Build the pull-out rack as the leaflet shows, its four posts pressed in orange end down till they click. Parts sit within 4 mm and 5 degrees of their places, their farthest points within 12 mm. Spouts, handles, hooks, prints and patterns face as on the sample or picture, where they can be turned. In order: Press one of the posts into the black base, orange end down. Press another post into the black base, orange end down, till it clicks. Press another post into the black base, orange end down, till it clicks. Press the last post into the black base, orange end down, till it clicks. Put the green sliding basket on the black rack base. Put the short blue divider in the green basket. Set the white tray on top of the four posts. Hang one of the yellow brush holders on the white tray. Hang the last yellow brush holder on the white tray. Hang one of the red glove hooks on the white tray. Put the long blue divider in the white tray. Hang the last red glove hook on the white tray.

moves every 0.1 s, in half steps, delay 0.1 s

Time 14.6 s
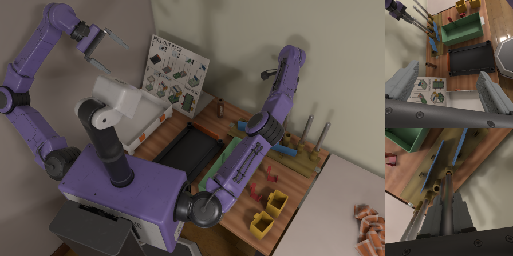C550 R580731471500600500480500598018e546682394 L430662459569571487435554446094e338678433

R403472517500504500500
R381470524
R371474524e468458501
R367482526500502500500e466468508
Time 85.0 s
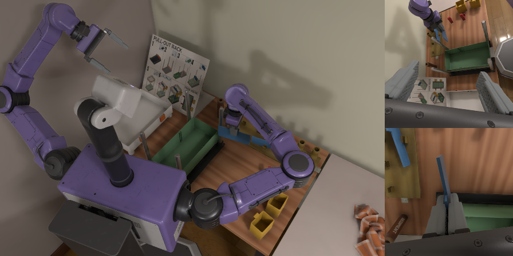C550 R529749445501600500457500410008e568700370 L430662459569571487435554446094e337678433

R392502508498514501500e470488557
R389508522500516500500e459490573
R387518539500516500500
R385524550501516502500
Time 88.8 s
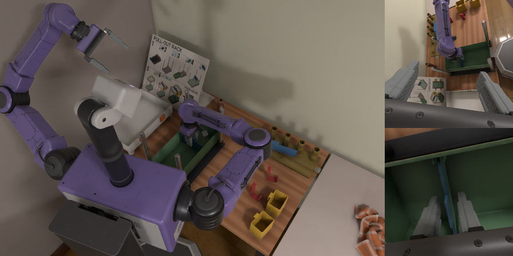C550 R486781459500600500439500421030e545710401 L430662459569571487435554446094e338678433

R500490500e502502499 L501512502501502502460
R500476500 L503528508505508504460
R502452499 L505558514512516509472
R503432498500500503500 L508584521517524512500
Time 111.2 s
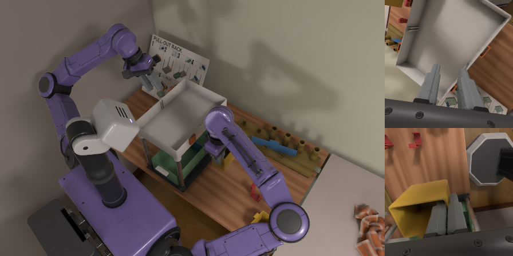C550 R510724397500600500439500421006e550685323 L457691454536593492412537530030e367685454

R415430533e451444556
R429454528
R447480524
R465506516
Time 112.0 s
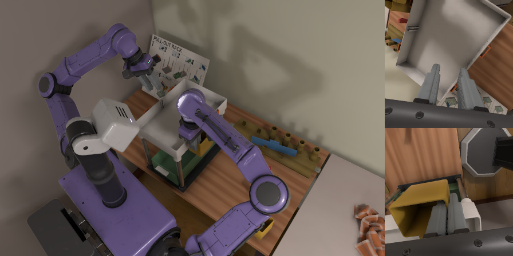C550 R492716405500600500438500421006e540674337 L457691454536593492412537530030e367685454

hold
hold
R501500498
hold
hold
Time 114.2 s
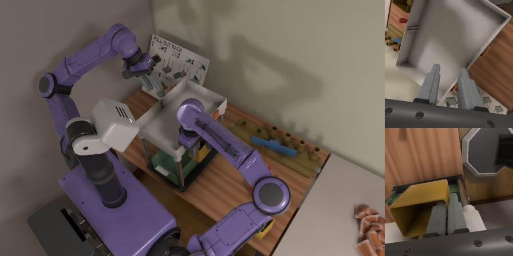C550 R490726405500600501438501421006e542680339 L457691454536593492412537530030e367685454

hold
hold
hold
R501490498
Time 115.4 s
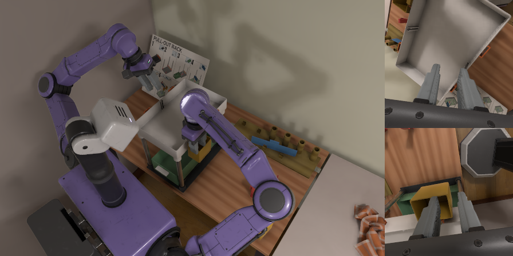C550 R496712400500600501437501422030e541673332 L457691454536593492412537530030e366685454

R576530427500508500500e545536413
R573542430498508499500e540540415
R567552436498508499500e533544418
R562564442498510499500e528550424
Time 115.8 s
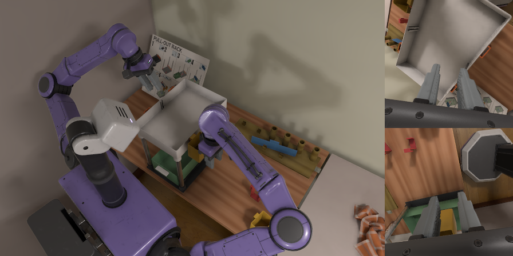C550 R509717387500600501434501425030e549678317 L457691454536593492412537530030e366685454

R561572448498512499500e523554429
R557578451498510499500e519556433
R556582453497510501500e515556431
R557586451498508499500e511562431
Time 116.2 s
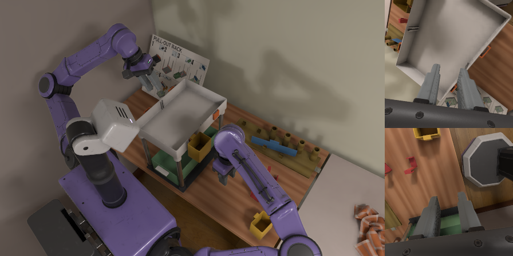C550 R519730378500600501429501430030e554687304 L457691454536593492412537530030e367685454

R558590449
R560594445498504499500
R563596445
R564598441500502500500
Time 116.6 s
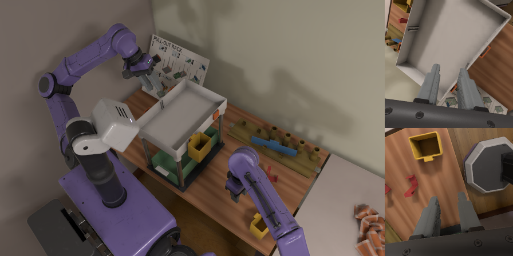C550 R529746370500600500427500432030e555698292 L457691454536593492412537530030e367685454

R564598441
R562592442
R556582448
R543564461
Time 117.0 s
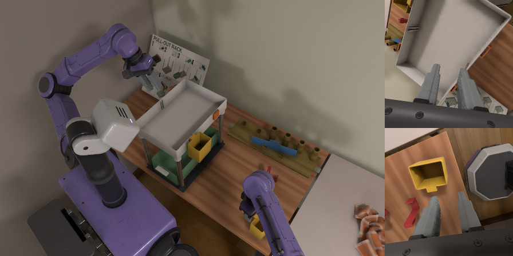C550 R539760361500600500426500432030e552706277 L457691454536593492412537530030e367685454

R527544474
R514522487
hold
hold
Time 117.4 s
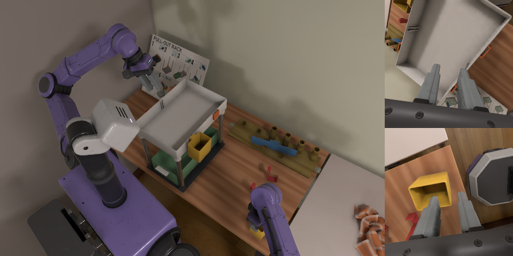C550 R545770355500600500426500432030e549708271 L457691454536593492412537530030e367685454

hold
R500504500
R499512502
R499526502
R499536502
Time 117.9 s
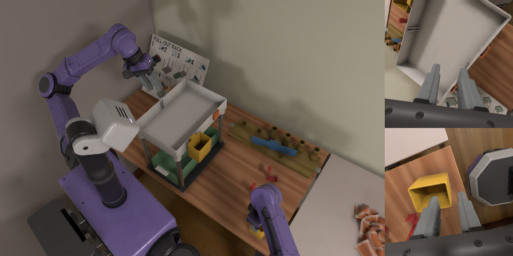C550 R545771355500600500426500432030e549709271 L457691454536593492412537530030e367685454

R499548502e501518503
R500554500
R500556500
R500550500
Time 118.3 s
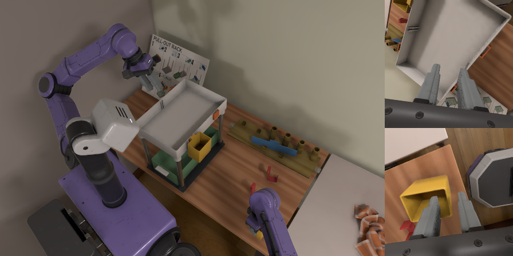C550 R545779355500600500426500432030e549711272 L457691454536593492412537530030e367685454

R500538500
R500524500
R500512500
R500504500
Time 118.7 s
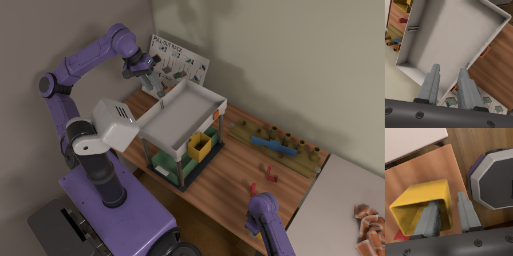C550 R545785355500600500426500432030e549713273 L457691454536593492412537530030e367685454

hold
hold
R500500500500500500470
hold
hold
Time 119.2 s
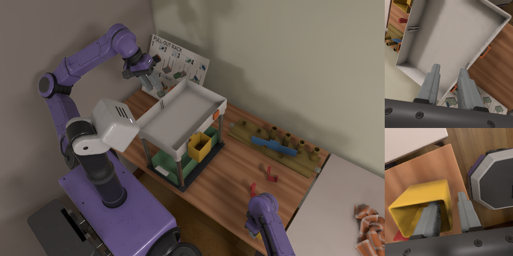C550 R545786355500600500426500432024e549713273 L457691454536593492412537530030e367685454

hold
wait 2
R500496500
R500490500
R500478500
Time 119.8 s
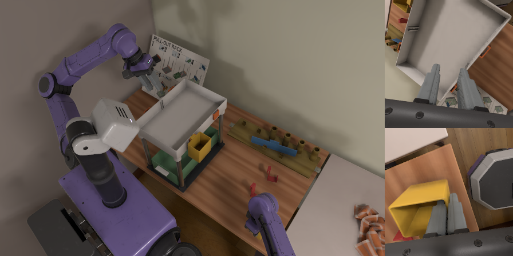C550 R545786355500600500426500432006e549713273 L457691454536593492412537530030e367685454

R500466500
R500456500
R500452500
R500458500
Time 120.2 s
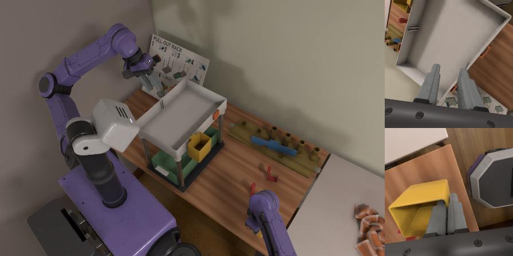C550 R545780355500600500426500432006e549712273 L457691454536593492412537530030e367685454

R500470500
R500482500
hold
hold
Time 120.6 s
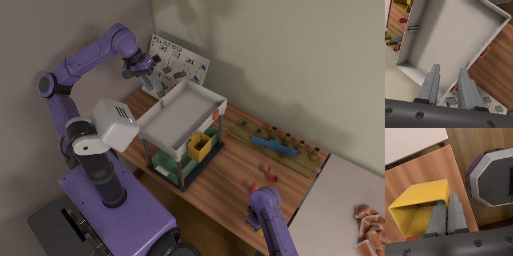C550 R545775355500600500426500432006e549710272 L457691454536593492412537530030e367685454

hold
R496492512
R490480524500498500500
R482460547500496500500
R475444566500496500500e526490567
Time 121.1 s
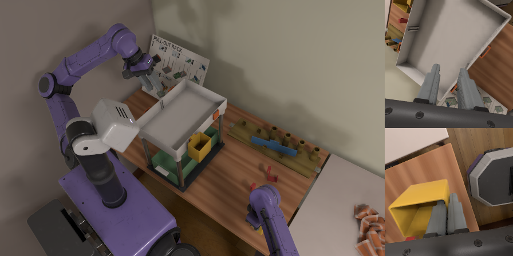C550 R545774357500600500426500432006e550710273 L457691454536593493412537530030e367685454

R469428585500494500500e532486591
R464424592500494500500
R464420596500494500500
R462420595500494500500
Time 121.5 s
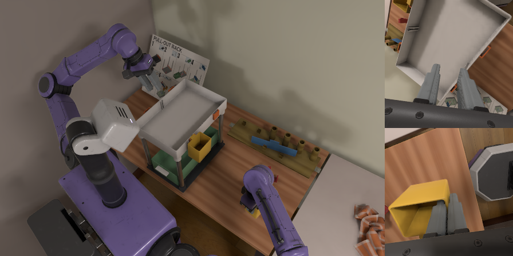C550 R540763370500600500429500430006e555707287 L457691454536593493412537530030e367685454

R464418596502494501500
R464418596502494501500e497456606
R464420596502494501500e490456603
R462420595502494501500e481454601
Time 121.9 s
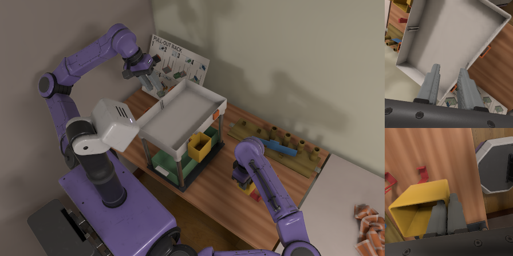C550 R534749386500600500431500427006e556699306 L457691454536593493412537530030e367685454

R462420595503494499500e473452599
R462420595501494498500e465452597
R462420595501494498500e457452597
R464420596502494501500e448452595
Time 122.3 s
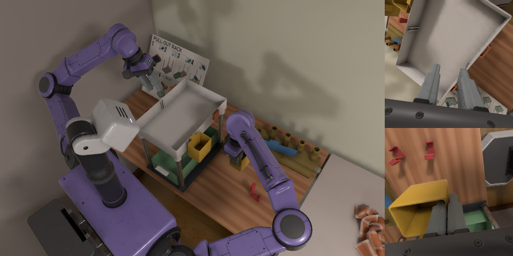C550 R527735403500600500434500425006e552691324 L457691454536593493412537530030e367685454

R465420594502494501500e441456591
R466420593502494501500e433460589
R466430586503494499500e431466586
R468444578
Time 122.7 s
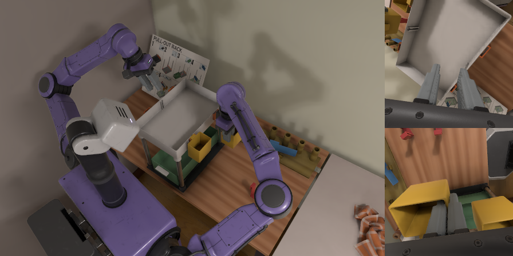C550 R521722418499600499436499423006e542683340 L457691454536593493412537530030e367685454

R474468563503496499500
R478490547
R485512528
R489524517
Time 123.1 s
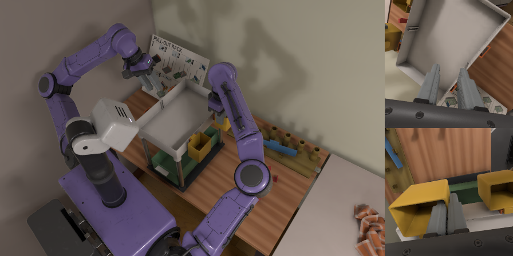C550 R515713432500600500439500421006e531679352 L457691454536593492412537530030e367685454

R494524508
R495518504
R497510501
hold
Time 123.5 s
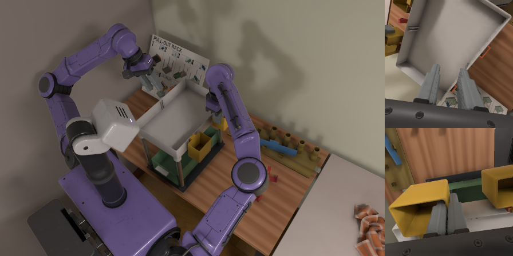C550 R514717434500600500439500421006e530681353 L457691454536593492412537530030e367685454

hold
hold
R500500500
R499500502
R498506504
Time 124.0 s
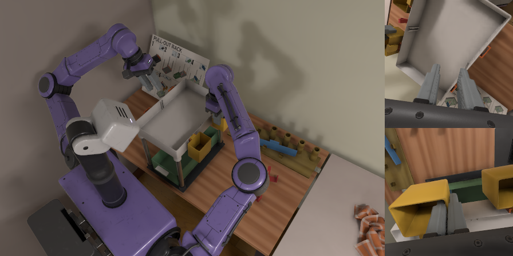C550 R514718434500600501439500421006e531681353 L457691454536593492412537530030e367685454

R498510504
R499516502
R500520500e508516502
R500526500e510522503
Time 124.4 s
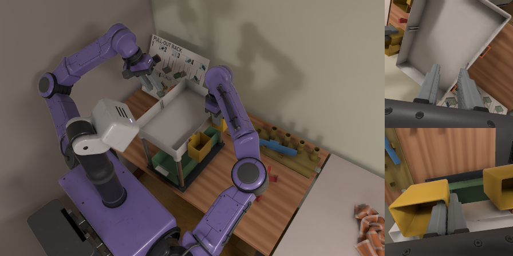C550 R513720435500600500439500421006e530682354 L457691454536593492412537530030e367685454

R500530500
R500530500
R500526500
hold
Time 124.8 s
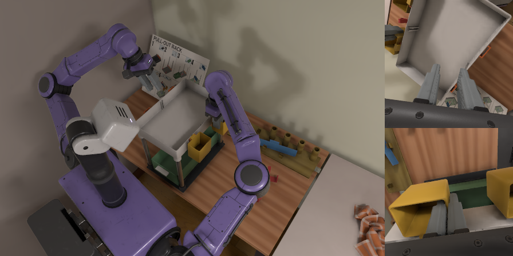C550 R513725435500600501439500421006e532685354 L457691454536593492412537530030e366685454

hold
hold
R499500497
hold
hold
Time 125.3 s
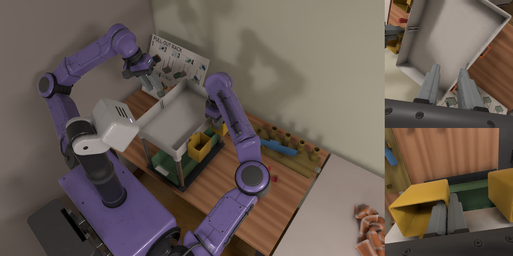C550 R513726435500600501439500421006e533686354 L457691454536593492412537530030e367685454

R500500500500502500524
hold
hold
hold
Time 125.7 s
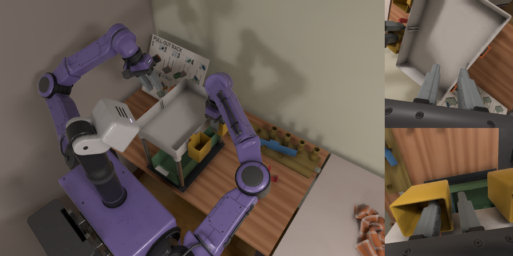C550 R513726435500600501438500421030e533686354 L457691454536593492412537530030e367685454

R500498500
R500490500
R501476498
R501452498
R502432496500502500494
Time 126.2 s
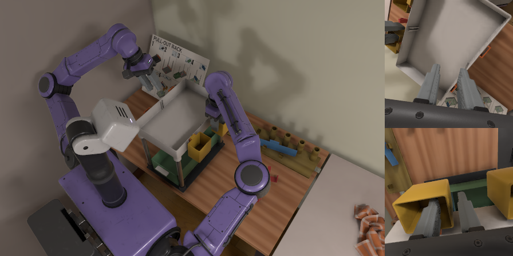C550 R513724435500600501438500421030e532685354 L457691454536593492412537530030e367685454

R511428492498506499500e480462499
R521436482498514499500e492466489
R535456471496524498500e507474479
R550472460495534497500
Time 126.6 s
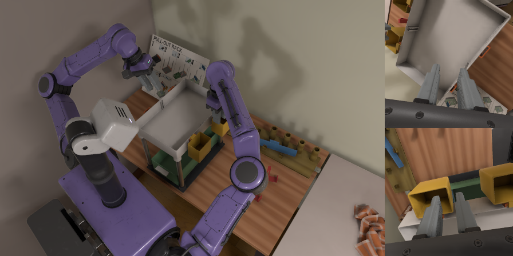C550 R515712433500600500434500425024e530679353 L457691454536593492412537530030e367685454

R558488453495540497500
R562496449494542495500
R562502449494544495500
R562504449493544496500e525490457
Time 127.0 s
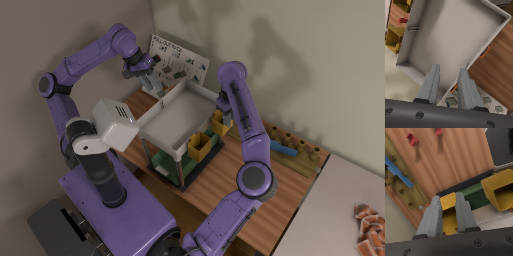C550 R525710425502600497419500442024e533675347 L457691454536593492412537530030e366685454

R559512452495546497500e526496459
R555524454494544499500e527502462
R549538458492544498500e524504467
R545550460491544500500
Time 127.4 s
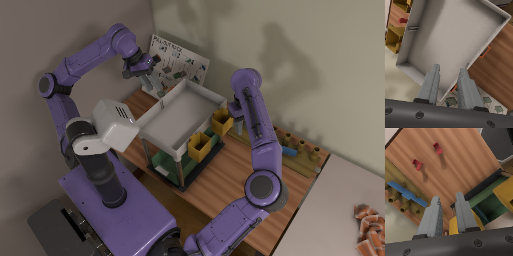C550 R535713417502600493406500466024e538673339 L457691454536593492412537530030e367685454

R538564466491544500500
R536574469493546501500
R534582470493544501500e524526479
R534584470493544501500e525532482
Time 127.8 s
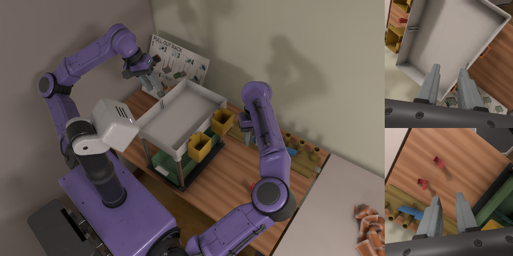C550 R541722411500599488401499489024e542675334 L457691454536593492412537530030e367685454

R531586471492544503500e524534483
R530586473492544503500e521532482
R530586473493544501500e519532485
R533584472493544501500e518532487
